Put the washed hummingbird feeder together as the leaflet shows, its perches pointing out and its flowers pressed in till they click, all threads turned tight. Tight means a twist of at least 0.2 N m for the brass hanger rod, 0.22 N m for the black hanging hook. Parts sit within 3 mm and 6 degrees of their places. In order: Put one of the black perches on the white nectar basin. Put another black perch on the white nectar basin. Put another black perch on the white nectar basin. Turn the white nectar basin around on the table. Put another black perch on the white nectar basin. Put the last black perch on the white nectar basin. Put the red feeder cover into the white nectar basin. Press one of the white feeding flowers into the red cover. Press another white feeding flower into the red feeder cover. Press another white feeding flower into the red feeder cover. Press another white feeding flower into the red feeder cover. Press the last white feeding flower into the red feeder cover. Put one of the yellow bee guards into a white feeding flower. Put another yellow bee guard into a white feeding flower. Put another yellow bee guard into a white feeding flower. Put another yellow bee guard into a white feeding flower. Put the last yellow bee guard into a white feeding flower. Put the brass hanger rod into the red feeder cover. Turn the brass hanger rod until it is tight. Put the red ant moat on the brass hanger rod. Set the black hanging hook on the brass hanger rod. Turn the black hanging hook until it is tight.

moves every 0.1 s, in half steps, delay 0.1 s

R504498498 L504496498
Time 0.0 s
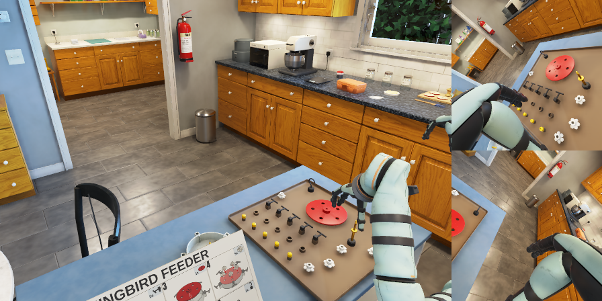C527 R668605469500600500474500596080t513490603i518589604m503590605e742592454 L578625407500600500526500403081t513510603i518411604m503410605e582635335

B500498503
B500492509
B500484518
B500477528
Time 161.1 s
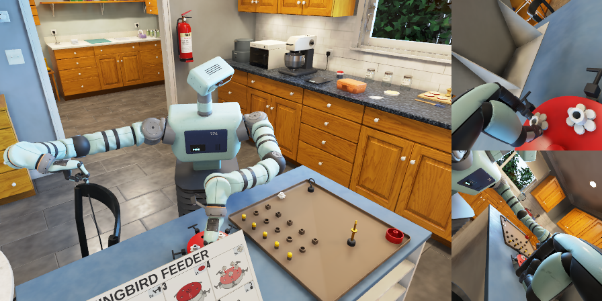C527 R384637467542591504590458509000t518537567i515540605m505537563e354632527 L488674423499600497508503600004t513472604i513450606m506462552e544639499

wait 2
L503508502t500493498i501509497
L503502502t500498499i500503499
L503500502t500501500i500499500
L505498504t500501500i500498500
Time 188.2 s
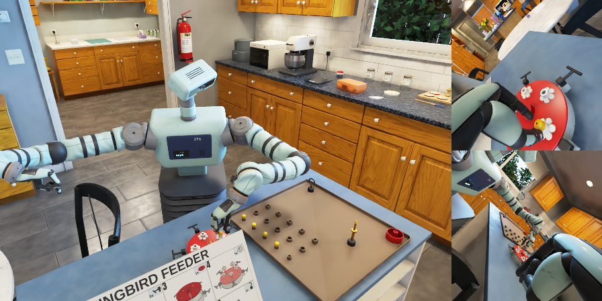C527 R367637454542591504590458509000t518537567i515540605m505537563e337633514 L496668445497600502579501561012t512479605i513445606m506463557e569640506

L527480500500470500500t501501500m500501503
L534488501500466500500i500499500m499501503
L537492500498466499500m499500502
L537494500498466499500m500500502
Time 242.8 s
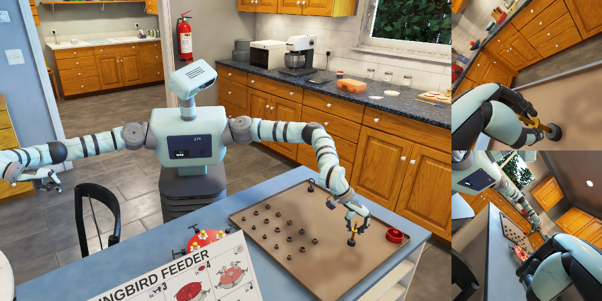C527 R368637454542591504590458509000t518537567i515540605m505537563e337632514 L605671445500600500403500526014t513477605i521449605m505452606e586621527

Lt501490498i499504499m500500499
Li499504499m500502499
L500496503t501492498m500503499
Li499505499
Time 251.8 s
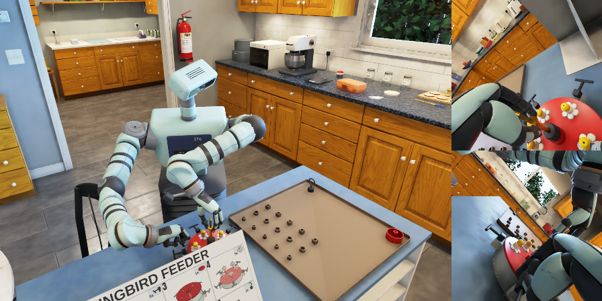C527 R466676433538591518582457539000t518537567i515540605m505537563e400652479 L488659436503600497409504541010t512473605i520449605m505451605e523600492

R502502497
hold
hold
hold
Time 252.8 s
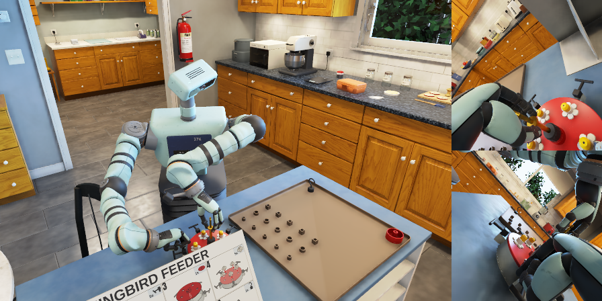C527 R466677432538591519581457539000t518537567i515540605m505537563e402651478 L488659436503600497409504541011t512473604i520449605m505451605e523600492

L502498501505540504500
L503496500509578504500
L504496501505590504500
L503496502500592503500
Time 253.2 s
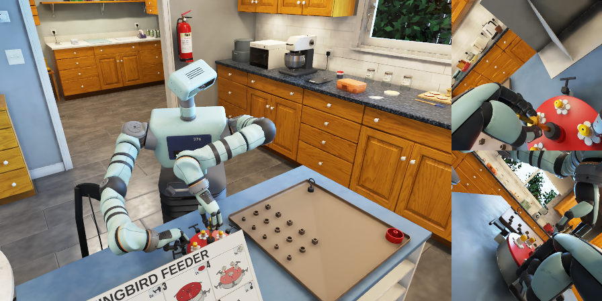C527 R466677432538591519581457539000t518537567i515540605m505537563e401651478 L488659435500600500437500577011t513473605i520449605m505451605e537605493

L500496503500592500500
L500498503500592500500t498489497i499507498
R498496506 L500498503499592502500
L501496506499592502500
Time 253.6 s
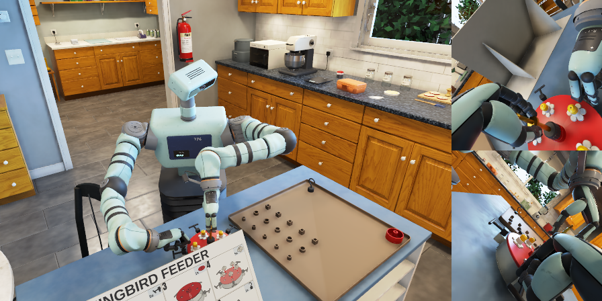C527 R466677432538591519581458540000t518537567i515540605m505537563e401651478 L488659436500600501509499600011t512473605i520449606m505451605e554616496

L501496506500592500500
Ri500499500 L500498503500594500500
L500498503499592502500
L500498503499592502500
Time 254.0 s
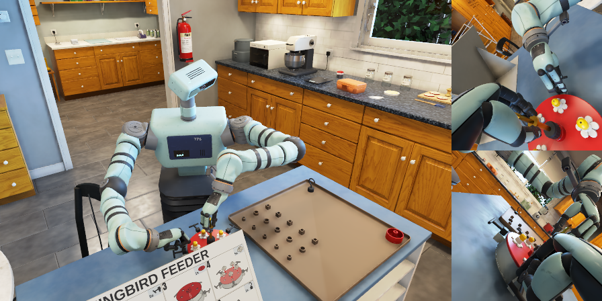C527 R466677432538591519581458539000t518537567i515540605m505537563e401651478 L488659436501600500565499576010t512473605i520449606m505451605e561625499

L502498501499592502500
Ri499500500 L500498503502592501500
L502498504500592500500
Ri500501500 L500498503500590500500
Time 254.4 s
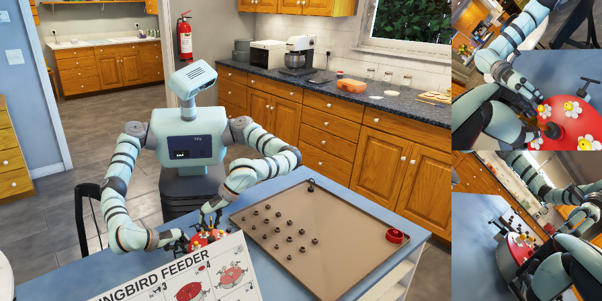C527 R466677432538591519582458539000t518537567i515540604m505537563e401651478 L489659436500600500599500515010t511473605i520449606m505451605e554632495

L500498503500590500500
L500498503498586499500
L500498503498552499500
Ri500501500 L499498504500518497500
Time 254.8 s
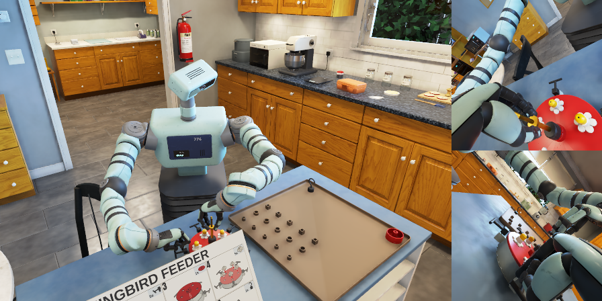C527 R466677432538591519581458540000t518537568i515538604m505537563e401651478 L489659436499600500592501460010t511473605i520449606m505451605e539630489

hold
Ri500501500 Lt501490497i499508497m500503499
Ri500501500 L500498503t501492498i499506498m500502499
Lt500497500i500502500m500501500
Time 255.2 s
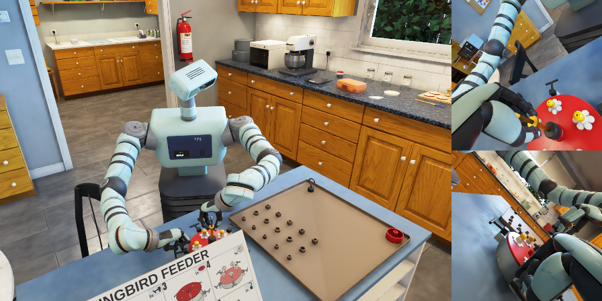C527 R466677432538591519581458539000t518536568i515537603m505537563e401651478 L489659436500600500591500458010t511473605i520449605m505451605e538630489

Ri500501500 Lt500501500i500499500m500499500
Lt500501500i500499500
Lt500502500i499498500m500498500
Lt500502500i499497500m500497500
Lt500505500i499494500m500494500
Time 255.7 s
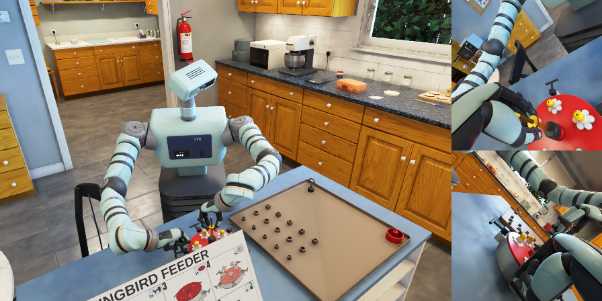C527 R466677432538591519581458539000t518536568i515537603m505537563e401651478 L489659436500600500591500458015t511475605i520447606m505449605e538630489

Lt501507499i500493499m500492500
Lt501505499m500493500
Lt501503500
Lt501501500i500499500
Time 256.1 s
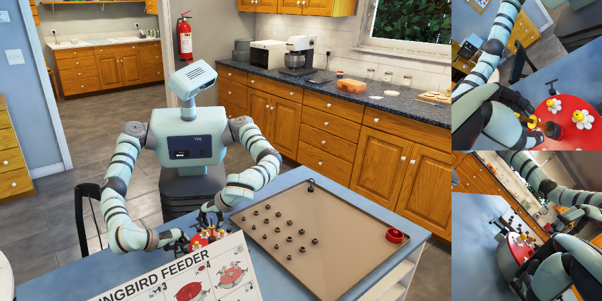C527 R466677432538591519581458539000t518536568i515537603m505537563e401651478 L489659436500600500591500458028t512481604i520440605m505441605e538630489

hold
L499496504500492500500
L500496503500454500500
L502496501500414500500
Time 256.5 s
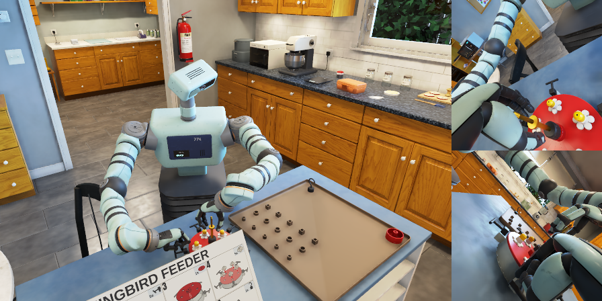C527 R466677432538590519581457539000t518536568i515537603m505537563e401651478 L489659436501600500596499473029t513482604i520439605m505440605e543631490

L503494502499396502500m501500500
L502494504499392502500
L500496503499392502500
L499498502499392502500
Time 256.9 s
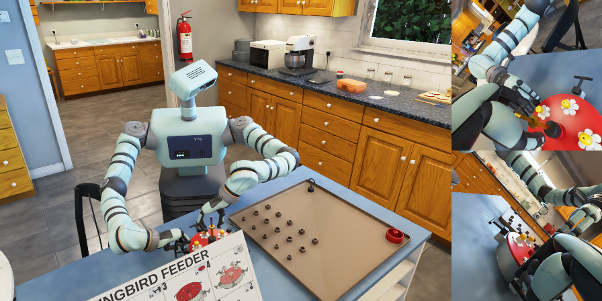C527 R467677432538591519582458539000t518536568i515537603m505537563e401651478 L490659436501600501591498541029t513482604i520439605m506440605e559629498

L496496502499392502500
L498496503499392502500
L499496502499392502500
L499494502497392500500
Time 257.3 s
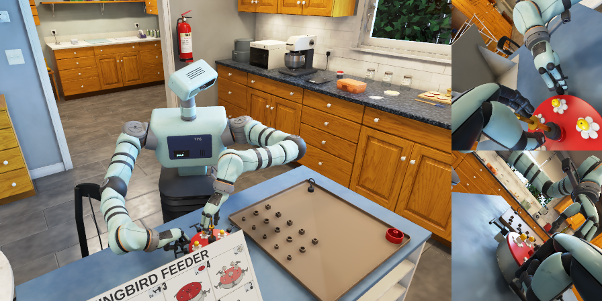C527 R466677432538591519581458539000t518536568i515537603m505537563e401651478 L489659436500600501531499595029t513482604i520439605m506440605e558618498

L499494502498394499500
L499496502501392498500
L499496504501392498500
L500494503500400497500
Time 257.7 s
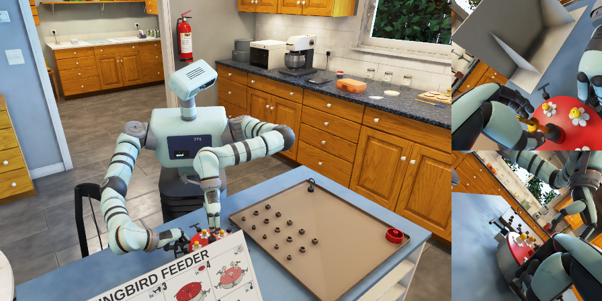C527 R466677432538591519581458539000t518536568i515537603m505537563e401651478 L489659436499600501451498587029t513482604i520439605m506440605e541606494

L500492503498438496500
hold
hold
L500498503500500500500
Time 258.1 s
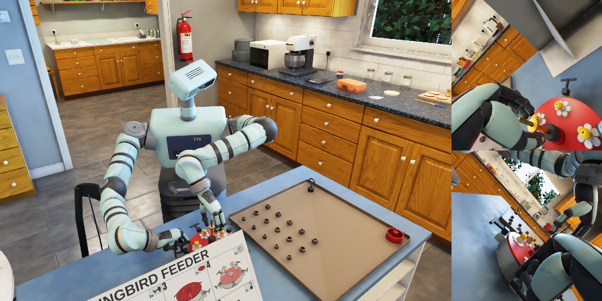C527 R466677432538590519581457540000t518536568i515537603m505537563e401651478 L489658436500600500423500563029t513482604i520439605m506440605e533601493

L500498503
L502498504
L505498506
hold
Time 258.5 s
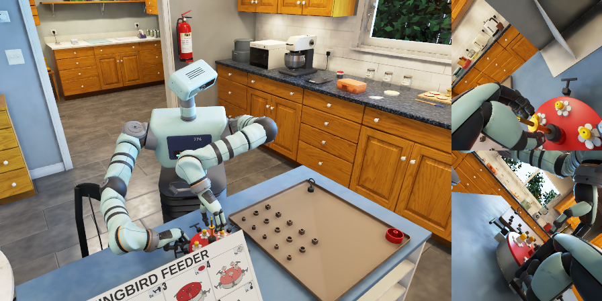C527 R466677432538591519581457539000t518536568i515537603m505537563e401651478 L490659436500600500423500563029t513482604i520439605m506440605e533601493

hold
hold
hold
L500496503
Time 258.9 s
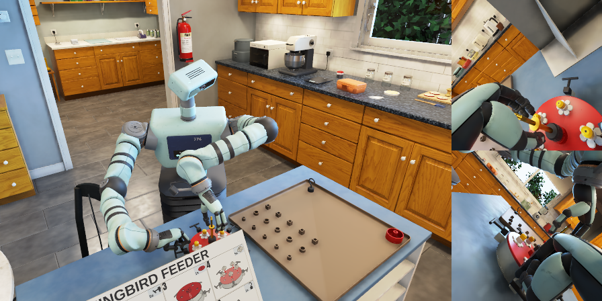C527 R466677432538591519581458539000t518536568i515537603m505537563e401651478 L490659436500600500423500563029t513482604i520439605m506440605e533601493

hold
hold
L499496502
hold
hold
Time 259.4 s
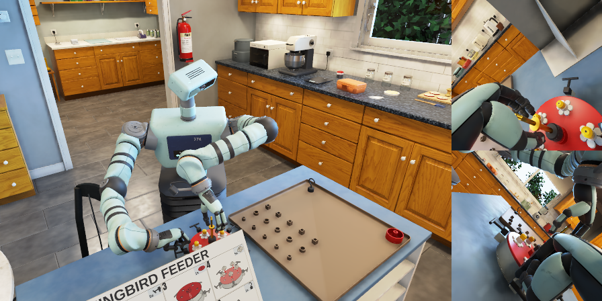C527 R466677432538591519581458539000t518536568i515537603m505537563e401651478 L490659436500600500423500563029t513482604i520439605m506440605e533601493

hold
hold
Lt500495500i500504500m500505500
hold
Li500504500m500505500
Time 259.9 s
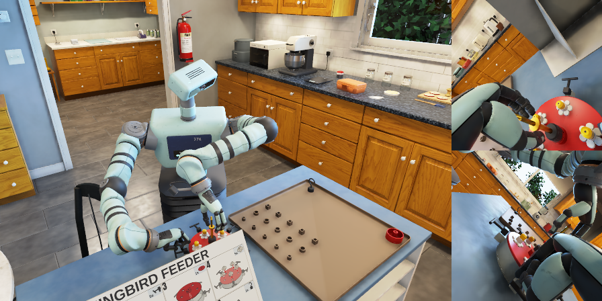C527 R466677432538591519581458539000t518536568i515537603m505537563e401651478 L490659436500600500423500563023t513479604i520442605m506443605e533601493

Lt500496500i500504500m500505500
Lt500501500i500504500m500505500
Li500504500m500505500
Li500504500m500505500
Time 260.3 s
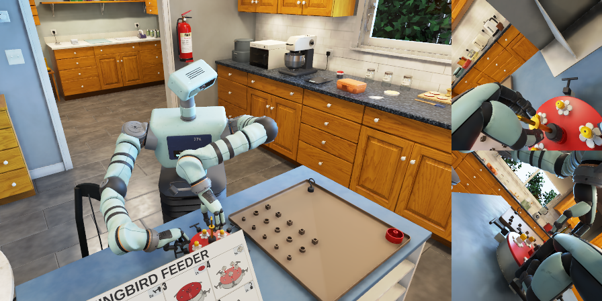C527 R466677432538591519581458539000t518536568i515537603m505537563e401651478 L490659436500600500423500563018t513478605i520447605m506449605e533601493

Li500504500m500505500
Rt500501500 Li500505500m500505500
Li500505500m500505500
Li500505500m499500500
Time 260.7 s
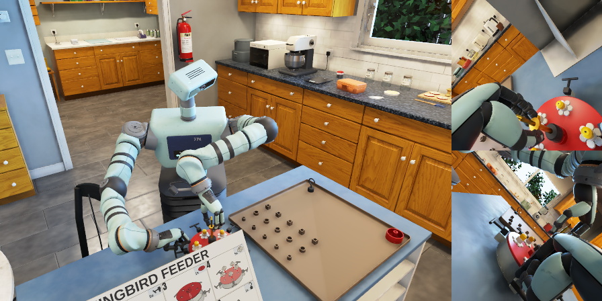C527 R466677432538591519581458539000t518536568i515537603m505537563e401651478 L490659436500600500423500563014t513479605i520452606m506454606e533601493

Lt500496500i500501500m499502499
Lt501491499i499502499m499503498
Lt501490498m500504498
Li499503498
